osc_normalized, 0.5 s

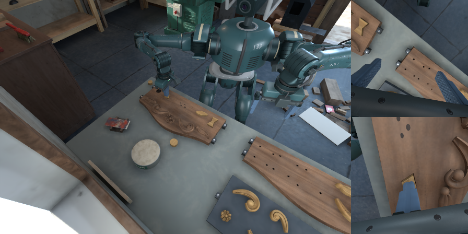R 320 -344 45, -1 0 -100, 97 -26 -1, 0. L 480 103 200, 0 0 -100, 0 100 0, 110. Base. Camera 939 -119 697, -58 -17 -79, -24 97 -3

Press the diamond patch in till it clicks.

[-0.053, -0.071, 0.139, -0.002, -0.006, 0.040, 0.27, 0.000, 0.000, 0.000, 0.000, 0.000, 0.000, -1.00, 0.000, 0.000, 0.000]
